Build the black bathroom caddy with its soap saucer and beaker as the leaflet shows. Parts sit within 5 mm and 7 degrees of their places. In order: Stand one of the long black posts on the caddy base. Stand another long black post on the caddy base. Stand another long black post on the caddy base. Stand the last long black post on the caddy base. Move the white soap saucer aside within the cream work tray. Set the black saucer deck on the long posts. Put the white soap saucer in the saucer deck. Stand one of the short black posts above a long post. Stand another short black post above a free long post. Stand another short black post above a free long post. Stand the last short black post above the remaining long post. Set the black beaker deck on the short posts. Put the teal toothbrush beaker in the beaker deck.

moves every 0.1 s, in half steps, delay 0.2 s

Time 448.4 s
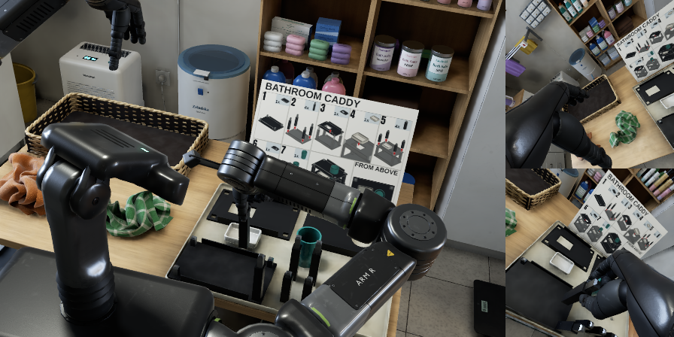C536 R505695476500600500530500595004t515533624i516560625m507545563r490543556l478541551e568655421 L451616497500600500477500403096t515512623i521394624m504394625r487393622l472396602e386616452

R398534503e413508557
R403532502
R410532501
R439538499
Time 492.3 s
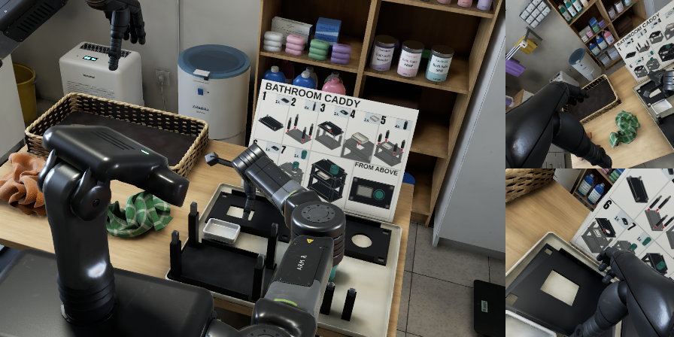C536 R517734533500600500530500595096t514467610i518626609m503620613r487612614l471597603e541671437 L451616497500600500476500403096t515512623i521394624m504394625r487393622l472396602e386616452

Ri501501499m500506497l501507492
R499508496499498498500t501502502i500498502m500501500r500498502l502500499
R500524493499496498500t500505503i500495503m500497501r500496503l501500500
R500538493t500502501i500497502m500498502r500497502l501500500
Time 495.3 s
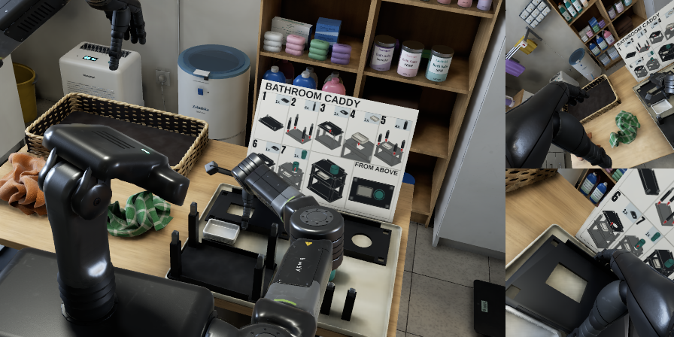C536 R517735532500600500529500596096t516477617i521617618m504616619r488616616l472606601e542670437 L451616497500600500476500403096t515512623i521394624m504394625r487393622l472396602e386616452

R470392503500502500500
R457404493
R452420467
R462438434e536456485
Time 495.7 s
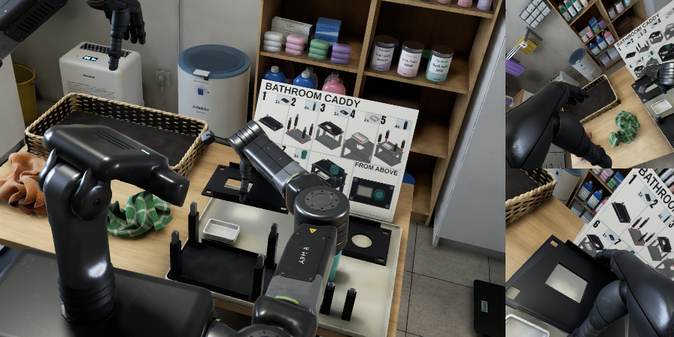C536 R514716533500600500529500596096t516477617i521617618m504616619r488616616l472606601e541662438 L451616497500600500476500403096t515512623i521394624m504394625r487393622l472396602e386616452

R475452408e559458472
R482460398500502500500e560464469
R485466393e555474470
R487470394e550476469
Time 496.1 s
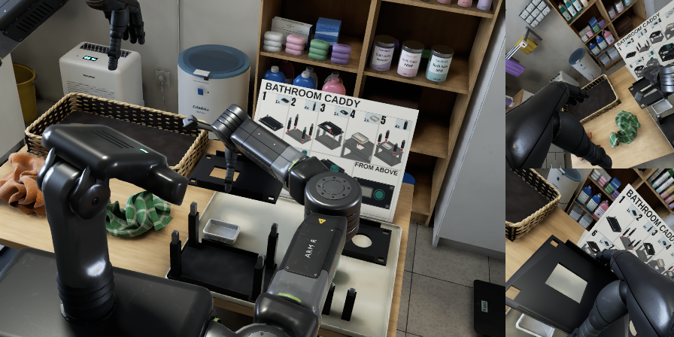C536 R505703520500600500530500596096t516477617i521617618m504616619r488616616l472606601e550652433 L451616497500600500476500403096t515512623i521394624m504394625r487393622l472396602e386616452

R485472393e546474467
R485470393497502500500e540476469
R486484397e533486474
R489502407e527494479
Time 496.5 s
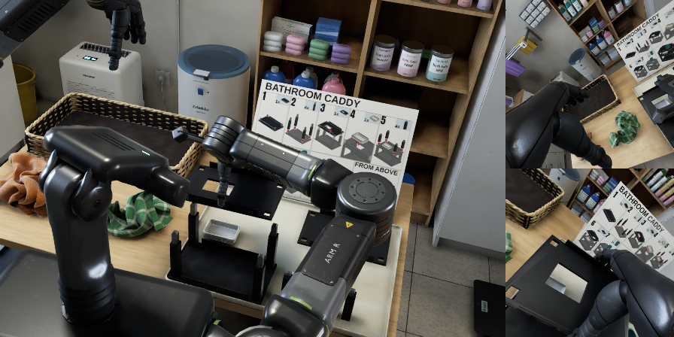C536 R502697498501600501530499595096t515477617i521617618m504616619r488616616l472606601e560647427 L451616497500600500476500403096t515512623i521394624m504394625r487393622l472396602e386616452

R492522431e520506487
R496536462498500501500e508514497
R499534486
hold
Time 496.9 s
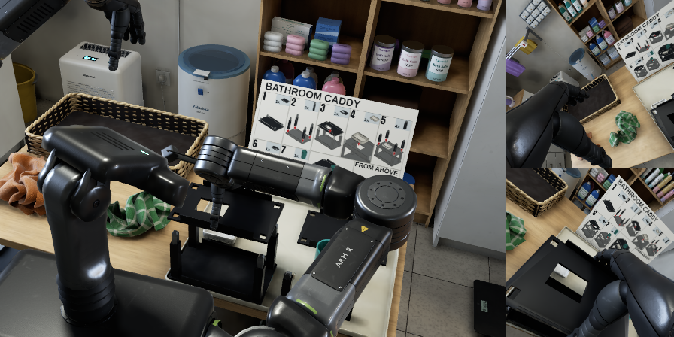C536 R500699482501600500531500595096t516477617i521617618m504616619r488616616l472606601e564647424 L451616497500600500476500403096t515512623i521394624m504394625r487393622l472396602e386616452

Rt497534508i499475508m501488503r501495502
R499496496
R499496496
hold
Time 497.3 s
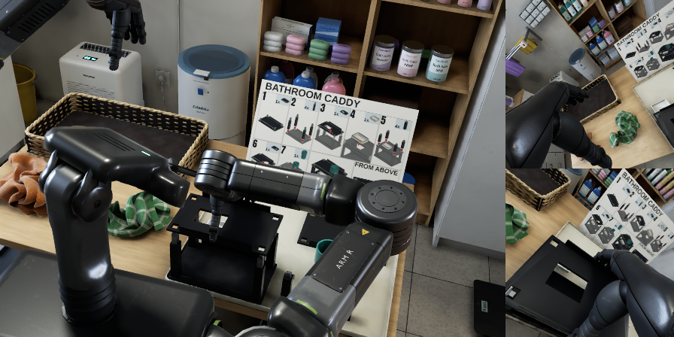C536 R500703482500600499531500595096t515477617i521617618m504616620r488617616l472606601e564648424 L451616497500600500476500403096t515512623i521394624m504394625r487393622l472396602e387616452

hold
R500498500
R500502500502500503500
R502506499505500506500
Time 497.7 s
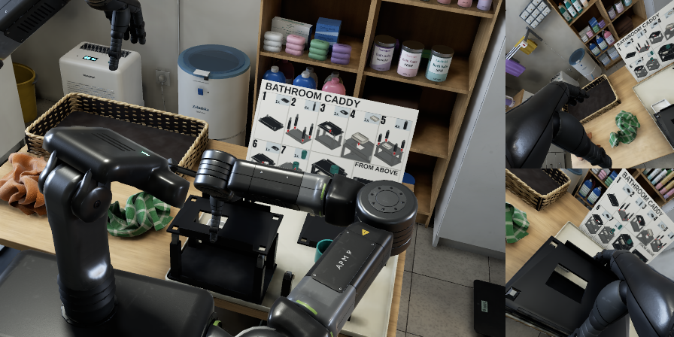C536 R500703481500600499531501595096t514477617i521617618m504616620r488617616l472606601e564649424 L451616497500600500476500403096t515512623i521394624m504394625r487393622l472396602e387616452

R502508499
R502508499502500503500
R500508497
R500508497t499534508r500494502
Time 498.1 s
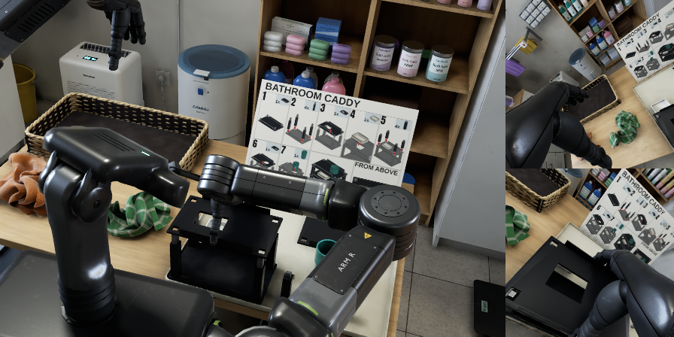C536 R500705482497600502531499595096t514477617i521617618m504616620r488617616l472606601e565651423 L451616497500600500476500403096t515512623i521394624m504394625r487393622l472396602e387616452

R500508497
R499508498
R499508498
R500506497
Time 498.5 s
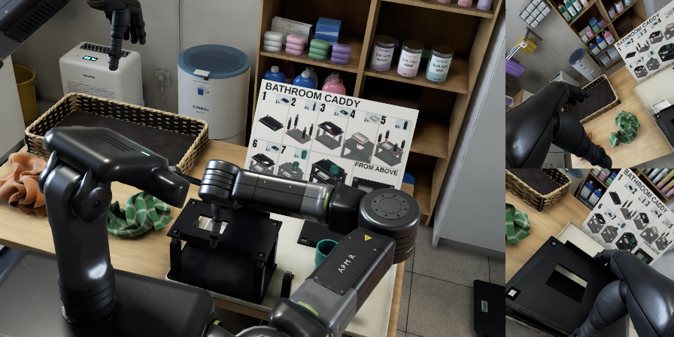C536 R500707482497600502531499595096t515477617i521617618m504616620r488617616l472606601e566652423 L451616497500600500476500403096t515512623i521394624m504394625r487393622l472396602e387616452

R500506497
R500508497t500534508r500495502
R500508497
R500508497
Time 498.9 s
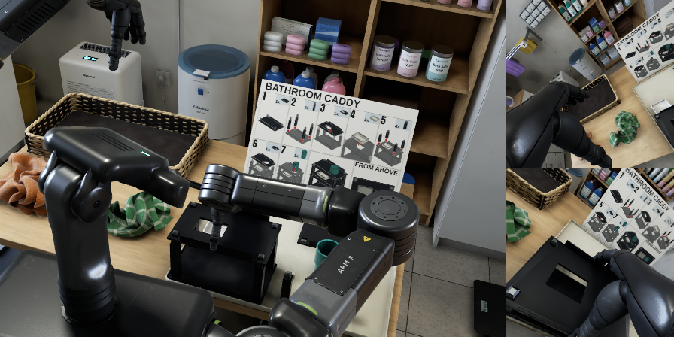C536 R500710482497600502531499595096t515477617i521617618m504616620r488617616l472606601e566653423 L451616497500600500476500403096t515512623i521394624m504394625r487393622l472396602e387616452

R499508498
R499508498
R499508498
R500506497
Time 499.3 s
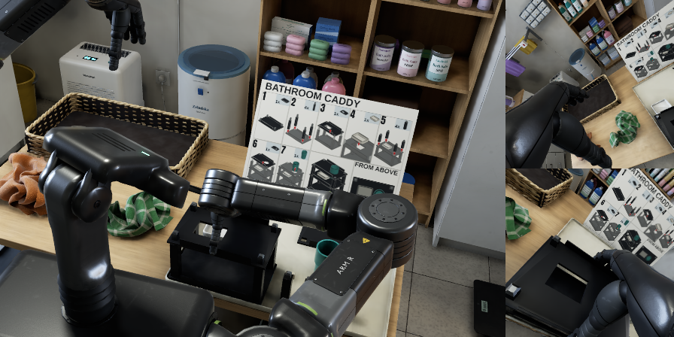C536 R500712482497600502531499595096t515477617i521617618m504616620r488617616l472606601e566655424 L451616497500600500476500403096t515512623i521394624m504394625r487393622l472396602e387616452

R500504497
hold
hold
hold
